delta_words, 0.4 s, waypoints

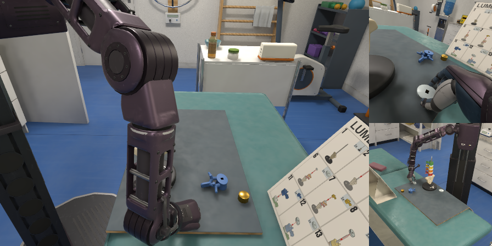R -2 503 371, -18 88 43, 93 0 37, 16, tips 13 20 104, 12 61 105, 5 37 55, -8 34 50, -18 33 45. Base. Camera 525, 1 53 85, 100 -2 0

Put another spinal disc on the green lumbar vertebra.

R left 2 up 28 ccw 2 close 14t500507498i501490498m500501498r500501498l500501499
